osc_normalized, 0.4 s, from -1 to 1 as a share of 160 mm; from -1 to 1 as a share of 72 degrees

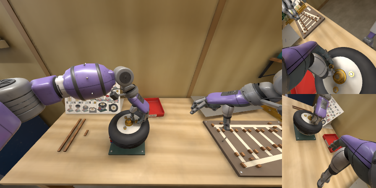R 416 -266 1070, 0 0 -100, 70 71 0, 96, tips 15 -12 123, 23 106 124, 6 106 125, -10 40 66. L 471 23 999, 4 27 -96, 15 95 27, 15, tips 16 -32 124, 24 -62 125, 6 -63 125, -10 -42 57. Base. Head 0 34. Camera 165 0 1358, 83 0 -57, 0 -100 0

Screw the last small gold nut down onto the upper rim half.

[0.000, 0.000, 0.000, 0.000, 0.000, 0.000, -1.00, 0.000, 0.000, 0.000, 0.000, 0.000, 0.000, 0.000, 0.000, 0.000, 0.000, 0.000, 0.000, 0.000, 0.000, -0.004, -0.001, 0.000, 0.650, 0.66, -0.008, 0.008, 0.000, 0.000, -0.006, 0.000, 0.000, 0.000, 0.000, 0.000, 0.007, 0.040, 0.000, 0.000, 0.000, 0.000, 0.000]
